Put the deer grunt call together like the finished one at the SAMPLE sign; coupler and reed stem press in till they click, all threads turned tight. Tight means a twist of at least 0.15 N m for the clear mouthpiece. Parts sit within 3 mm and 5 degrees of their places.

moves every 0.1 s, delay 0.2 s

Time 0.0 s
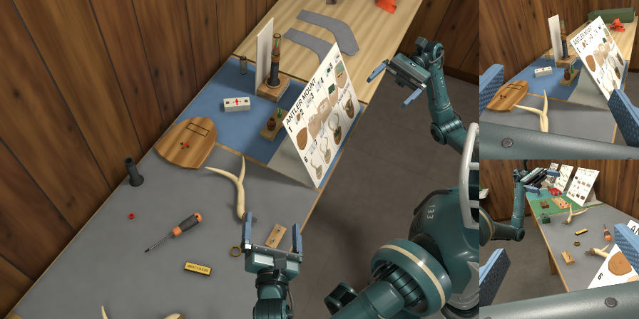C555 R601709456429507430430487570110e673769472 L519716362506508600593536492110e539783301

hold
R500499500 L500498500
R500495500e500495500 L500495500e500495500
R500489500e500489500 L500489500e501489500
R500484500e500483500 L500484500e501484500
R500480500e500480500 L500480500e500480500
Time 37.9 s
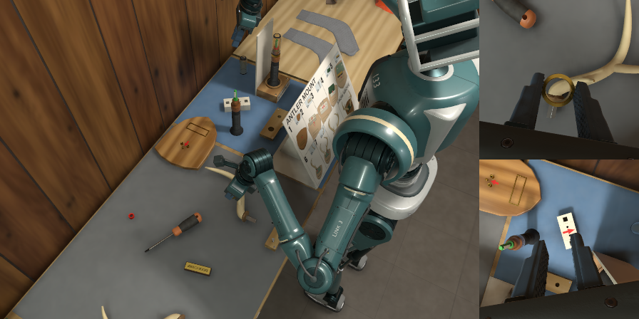C555 R494719524464593499495500600025e588658534 L493756411469593518552501585032e538735338

L499465542501507499500e454490539
L499464544501507499500e456485542
L499469545501506499500e460479540
L499476546501506500500e466477538
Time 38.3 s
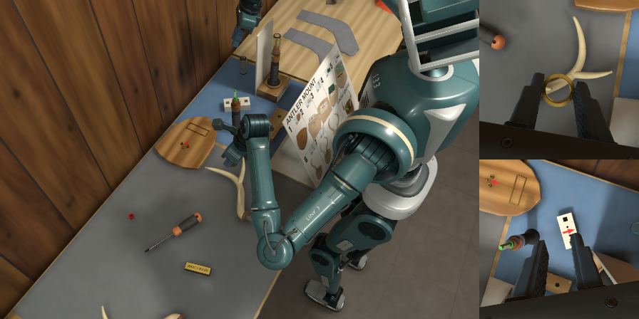C555 R494719524464593499495500600025e588658534 L493741429471593521560501580032e516727353

L500487548501507500500e473479537
L501496550501506500500e478481535
L502502550501506500500e482481535
L502503551501506500500e486485537
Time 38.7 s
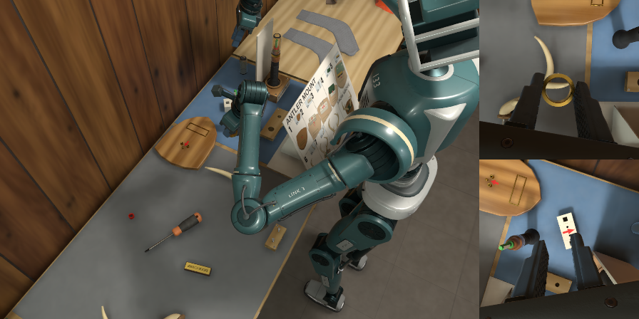C555 R494719524464593499495500600025e588658534 L493735449473594523567501574032e504718370

L502504551501506500500e492494541
L502504551501506500500
L503505551501506500500
L503505551502506500500
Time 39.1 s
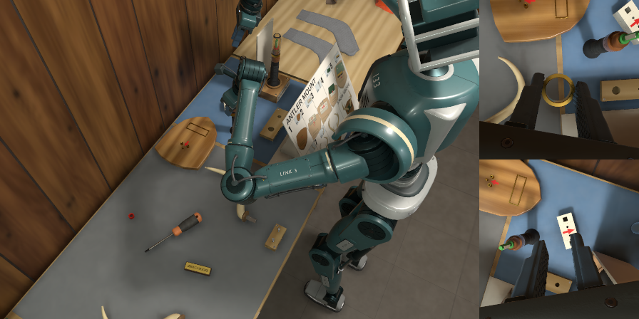C555 R494719524464593499495500600025e588658534 L494736470475594525573501568032e500714388

L502504550502506500500
L502504546501506500500
L502504535501504500500
L501502524501503500500
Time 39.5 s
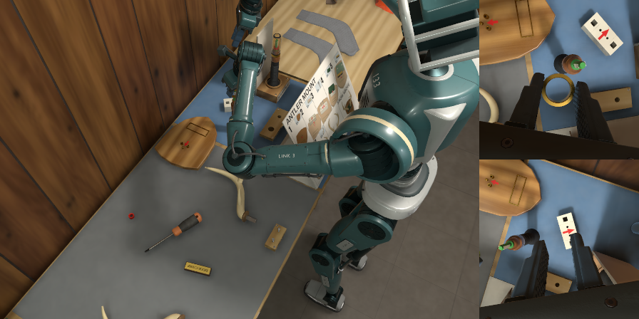C555 R494719524464593499495500600025e588658534 L495738491478594527579501562032e501713406

L501501512
hold
hold
hold
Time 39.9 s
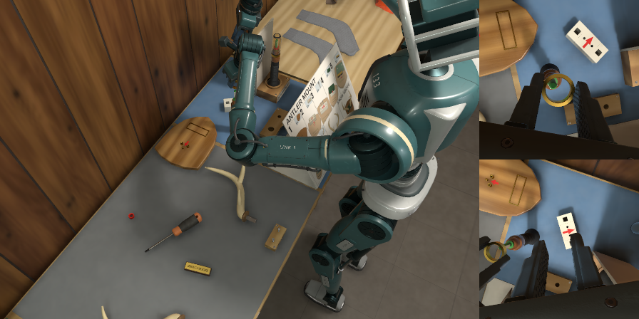C555 R494719524464593499495500600025e588658534 L496739498478593529580500560032e503712411

L499502499
L498505499
L498509499
L498511499
L499513499
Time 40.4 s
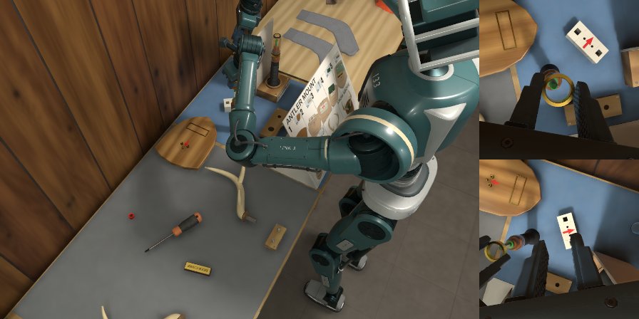C555 R494719524464593499495500600025e588658534 L495740497479593529580500560032e503713410

L500515500
L500519500
L500522500
L500523500
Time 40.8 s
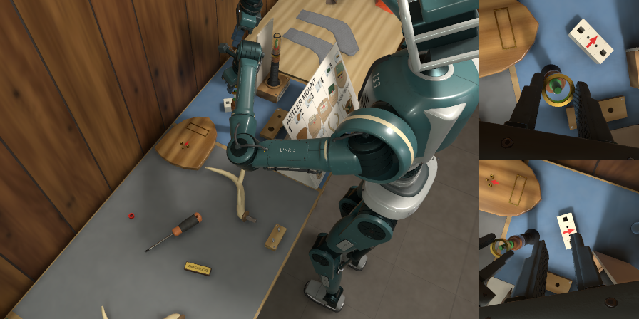C555 R494719524464593499495500600025e588658534 L495746497479593529580500560032e504716409

L500522500
L500520499
L500517499
L500512500
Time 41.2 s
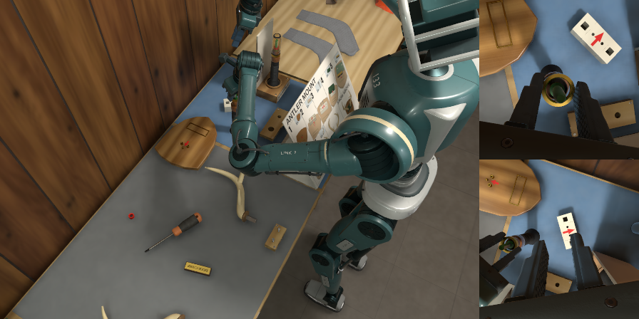C555 R494719524464593499495500600025e588658534 L495756497479593529580500560032e505720407

L499506500
hold
L500501500
hold
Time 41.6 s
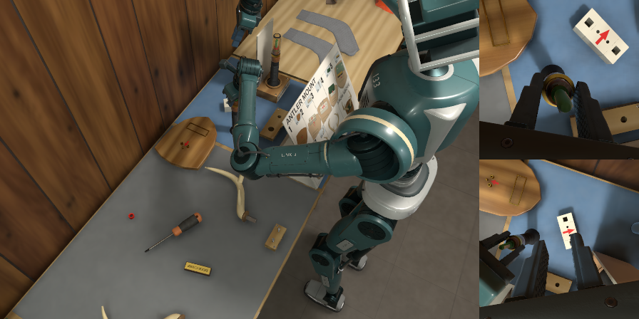C555 R494719524464593499495500600025e588658534 L495760497479593529580500560032e506721407

hold
L500501500500500500516
hold
hold
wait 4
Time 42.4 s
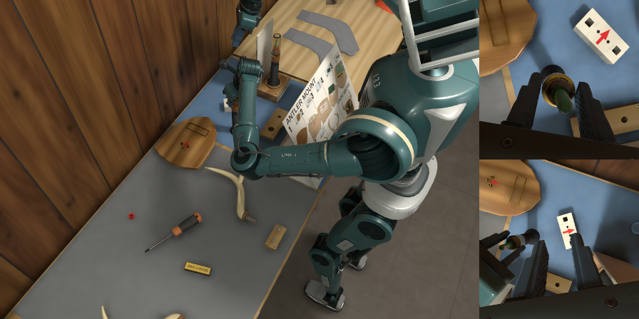C555 R494719524464593499495500600025e588658534 L495760497479593529580500560048e506721407

hold
L500497500
L500491500
L500481501
L500470501
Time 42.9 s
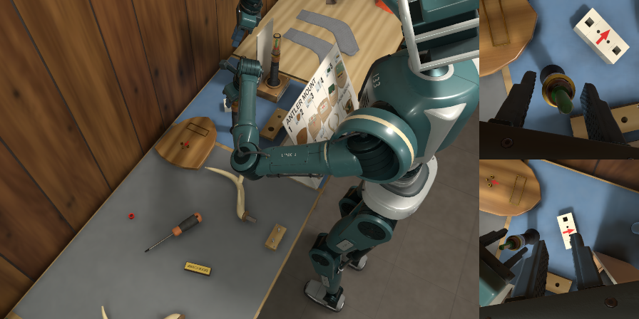C555 R494719524464593499495500600025e588658534 L495760497479593529580500560048e505721407

L499465499
L496465495500499500500
L488472488500497501494
L478484479501494501500
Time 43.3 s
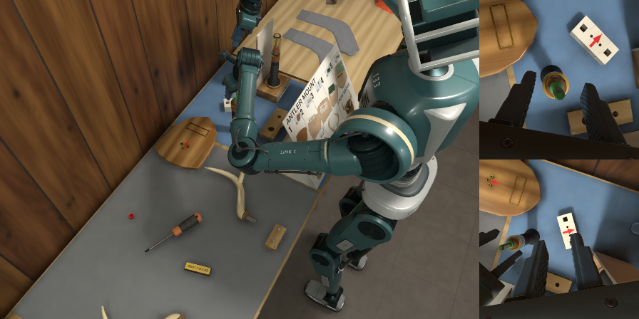C555 R494719524464593499495500600025e588658534 L494745496478593529580500560048e503715408

L471497470501492502500
L468509464501491502500
L467516463501490502500
L467519462501490503500e502510465
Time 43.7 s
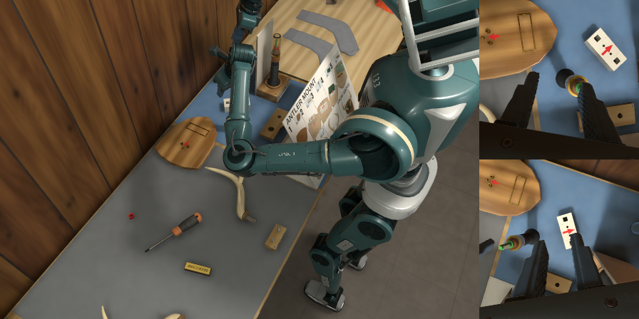C555 R494719524464593499495500600025e588658534 L485742486473592528574501567042e500714397

L468520462501491503500
L468521462501491503500
L468520462502490503500
L468521462502490502500
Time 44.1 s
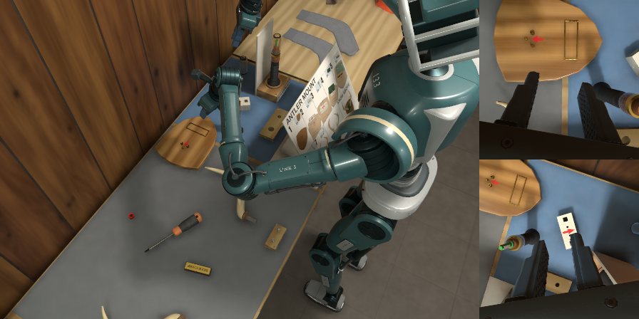C555 R494719524464593499495500600025e588658534 L470750470466591525564502577042e501717382

L468521461501490502500
L468520461501490503500
L469520462501491503500
L469520462501491503500
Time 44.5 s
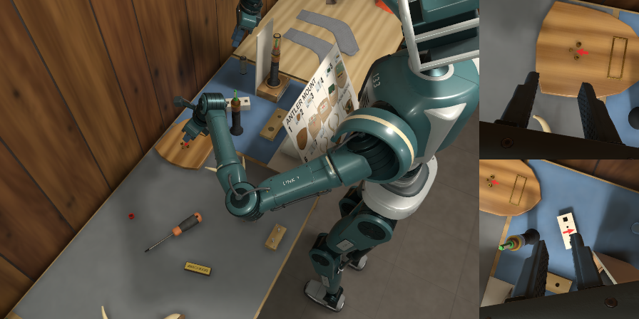C555 R494719524464593499495500600025e588658534 L456759454460589522551502586042e504718370

L468520461501490503500
L468520461501490503500
L469521462501491502500
L469521462501491502500
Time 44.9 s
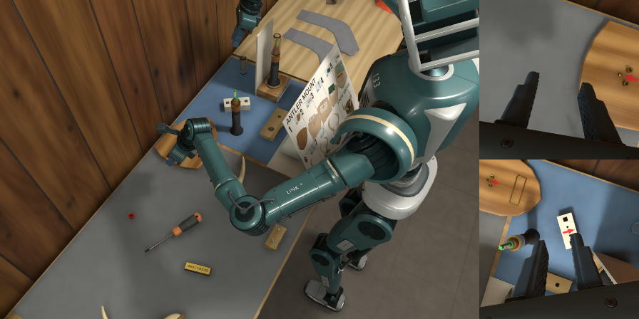C555 R494719524464593499495500600025e588658534 L442768437454587517539502592042e507719363

L469520462502490503500
L469520461502490503500
L470520462501490503500
L472519464501491503500
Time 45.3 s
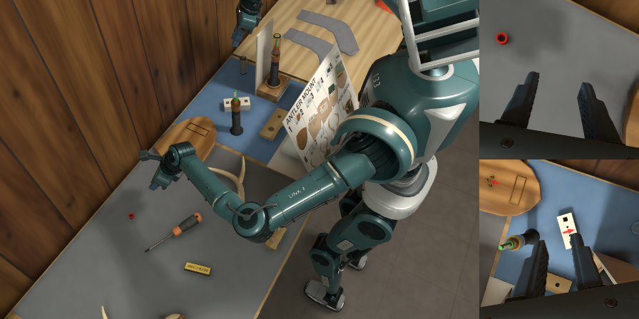C555 R494719524464593499495500600025e588658534 L429777421449585512525501597042e508720360

L477516471501493502500
L485511480501495501500
L492505490500497501500
L497502496
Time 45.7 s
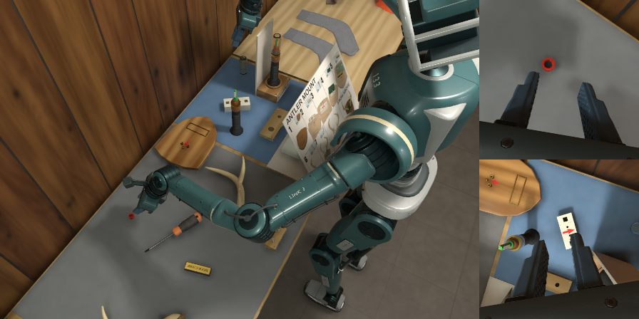C555 R494719524464593499495500600025e588658534 L417784407445583507513500599042e508721362

hold
hold
L497505501500500500492
L494510502
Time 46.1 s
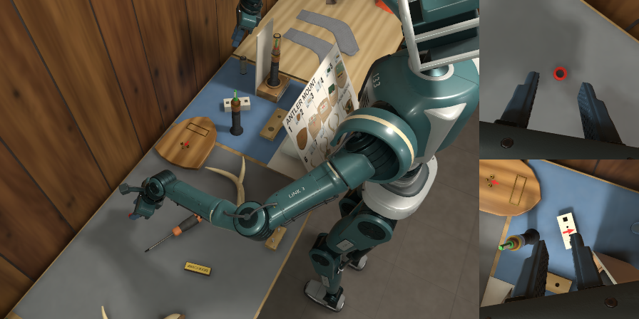C555 R494719524464593499495500600025e588658534 L416785405444583506511500599042e508721363

L492516503
L489519503
L490517503
L492513502
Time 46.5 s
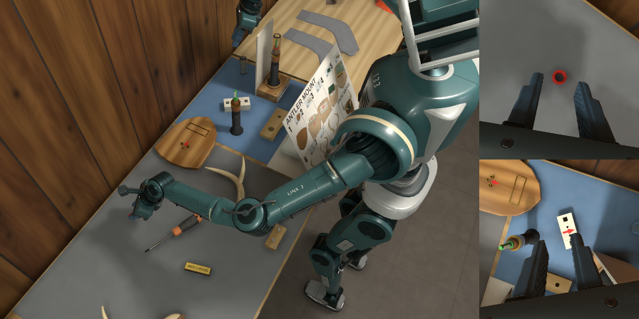C555 R494719524464593499495500600025e588658534 L412792406444583506511500599034e507724370

L495509500
L497505500
L498502500
hold
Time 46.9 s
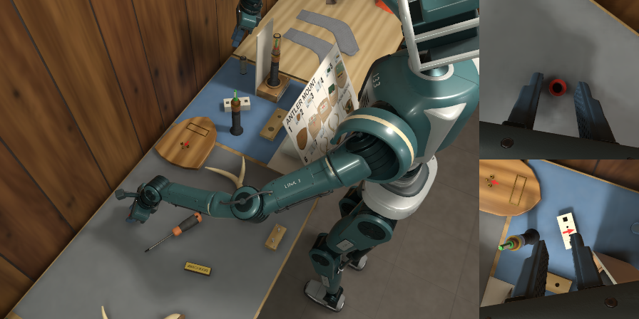C555 R494719524464593499495500600025e588658534 L410796407444583506511500599034e506725377

L500500500
L500500500500500500466
hold
hold
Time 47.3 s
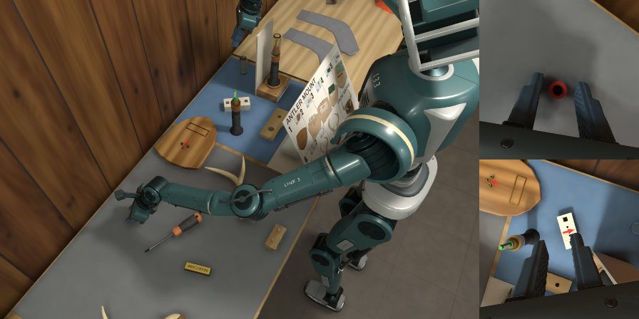C555 R494719524464593499495500600025e588658534 L409796407444583506511500599034e506725377

hold
hold
hold
hold
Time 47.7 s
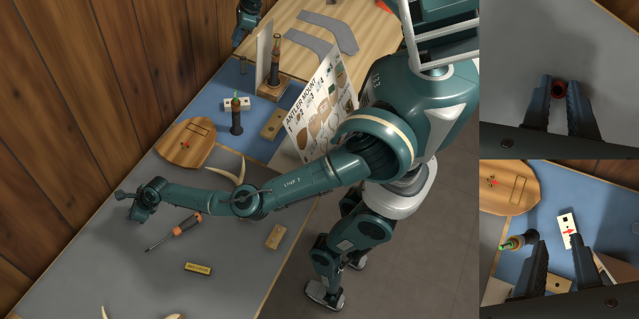C555 R494719524464593499495500600025e588658534 L409796407444583506511501599017e506724377

hold
L500495500
L501488501
L503479502500501500500
L506473506500502500500
L514471516500504500500
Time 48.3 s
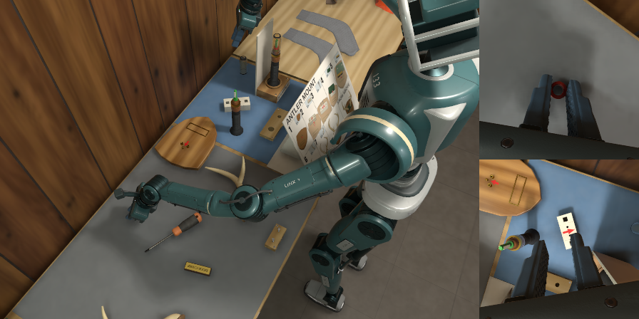C555 R494719524464593499495500600025e588658534 L410791407444583506512500599016e506723373

L524472526500507500500
L531474532500509500500
L534475536500509499500
L535476538500510499500
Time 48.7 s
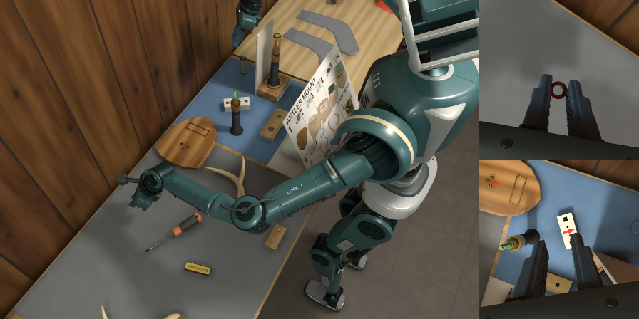C555 R494719524464593499495500600025e588658534 L418780415444582510519501598016e507720363

L535476537500510500500
L536477537500510500500
L536477537500510499500
L536476538500510499500
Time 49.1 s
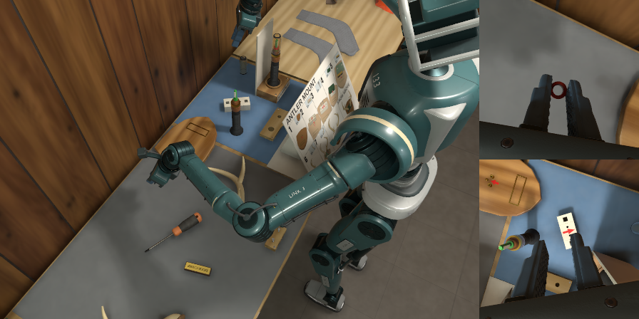C555 R494719524464593499495500600025e588658534 L435768433447582519535501594016e507719360

L536476538500510499500
L536476538500510500500
L536476538500510500500e493497514
L535475538500510500500
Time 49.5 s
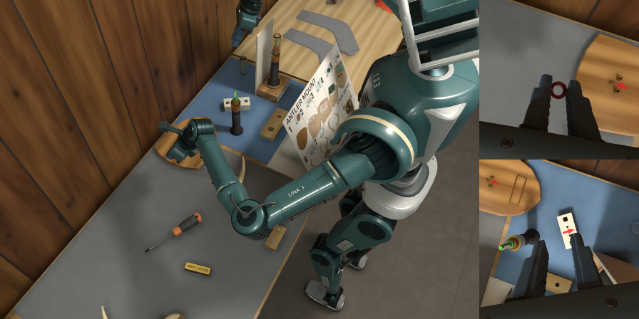C555 R494719524464593499495500600025e588658534 L449759446450583526546501589016e506718364

L536476537500510499500
L536476537500510499500
L536476537500510500500
L536476537500510500500
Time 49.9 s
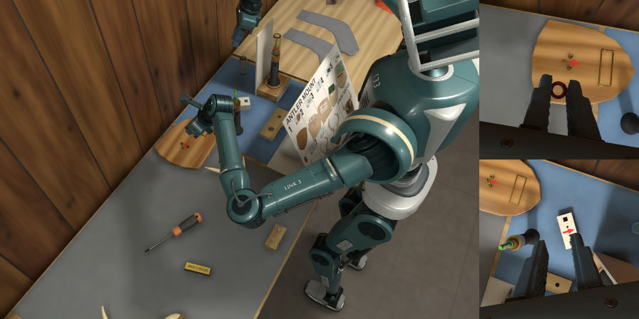C555 R494719524464593499495500600025e588658534 L465748462454583533559501581016e503717373

L537477537500510499500
L537482536500510499500
L537489534500509500500
L536499532501508500500
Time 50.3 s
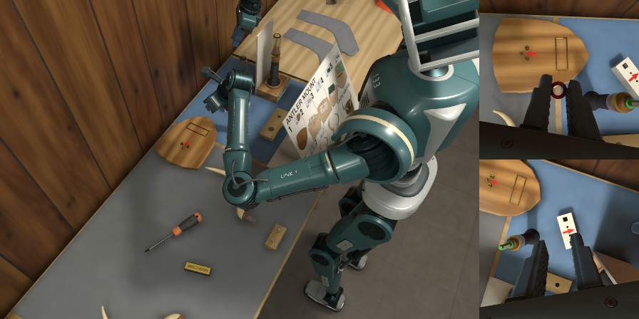C555 R494719524464593499495500600025e588658534 L481738478460583539571500571016e501716387

L534505529501508500500
L526507521500506500500
L516504513500504500500
L507502506
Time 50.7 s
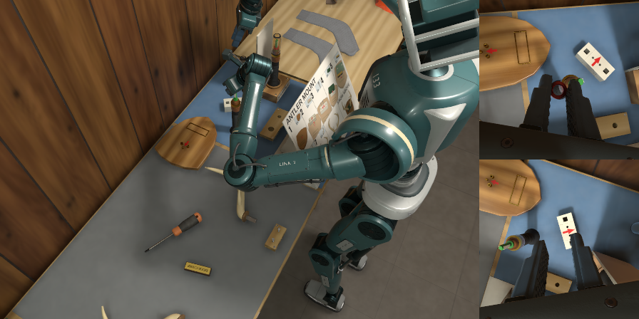C555 R494719524464593499495500600025e588658534 L497738492465583544579500561016e502718398

L502501502
hold
hold
L497501502
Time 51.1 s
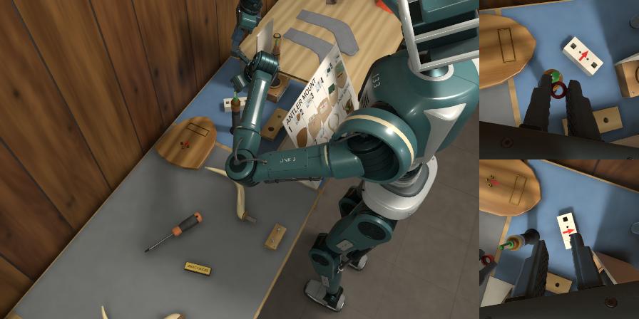C555 R494719524464593499495500600025e588658534 L499739493466583545580500560016e503718399

L495502505
L493504508
L492506508
L493509506
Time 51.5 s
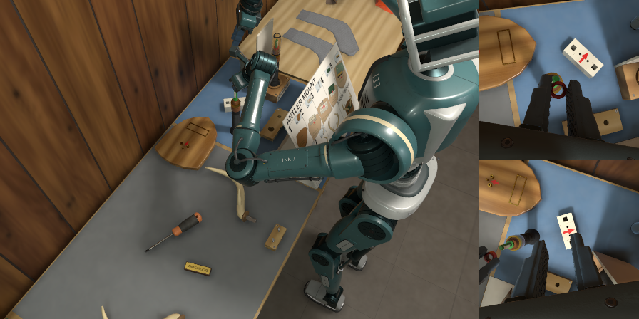C555 R494719524464593499495500600025e588658534 L497740495466583545580500560016e503718401

L497512503
L499516501
L500519500
L500520499
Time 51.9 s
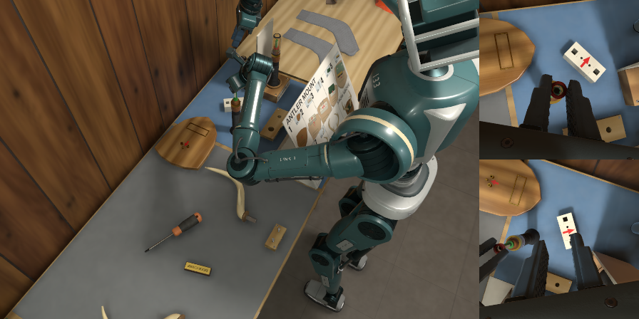C555 R494719524464593499495500600025e588658534 L495745497466583545580500560016e504720401

L500519500
L499513500
L500507500
hold
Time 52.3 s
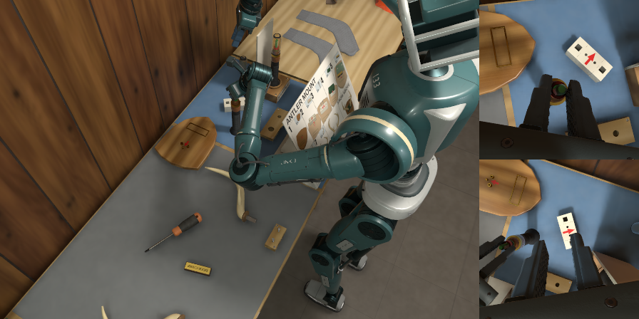C555 R494719524464593499495500600025e588658534 L495752497466583545580500560016e505723399

hold
hold
L500500500500500500516
hold
hold
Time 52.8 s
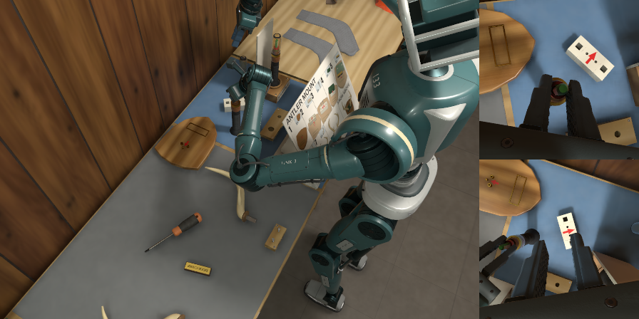C555 R494719524464593499495500600025e588658534 L495753497466583545580500560017e505724399

hold
L500497500
L500492500
L500483499
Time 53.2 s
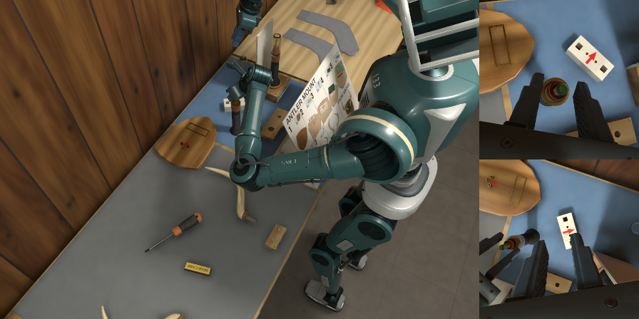C555 R494719524464593499495500600025e588658534 L495753497466583545580500560032e505724399

R499499500 L499473499
R497494498500500501500 L494470493499502499500
R493488496501500502500 L487474485498503497500
R489481493503500503500 L479483476497504496500
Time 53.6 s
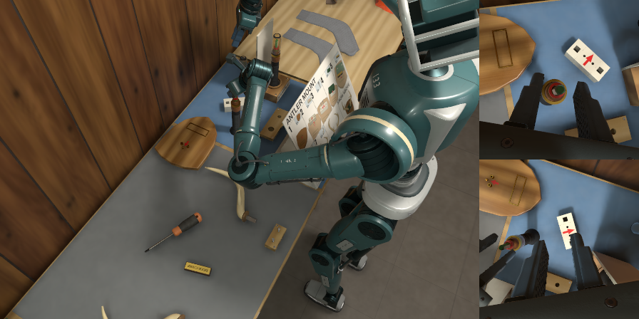C555 R493719524464593499495500600025e587658533 L494743496467583545581500559032e503719400

R486476490504499503500 L475492470496506495500
R487477491503499503500 L476498472496506495500
R491484493502499503500 L483500480497504496500
R495491497 L491500489
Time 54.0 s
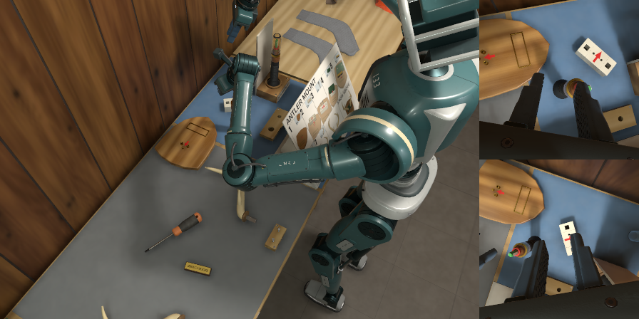C555 R488710521460592502495495600025e585655529 L485738486475587543584498554032e500715390

R498496499
hold
hold
hold
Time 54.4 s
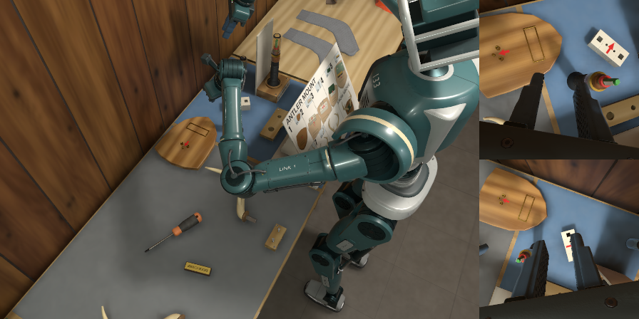C555 R487707520458591503494494600025e584654527 L482738481478588542586497552032e500714388

B500498503
L500500500500501500500 B498493512
B496486525
L500500500500500500500 B494478537
B494472546
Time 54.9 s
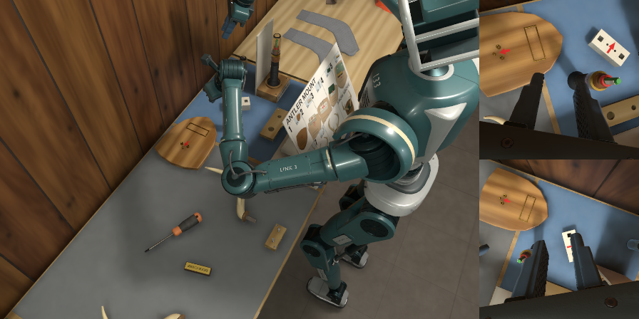C555 R486707518458591502492494599025e583654528 L482738480478588541585497553032e504714385

B493468552
B493467555
B492468554
B493470550
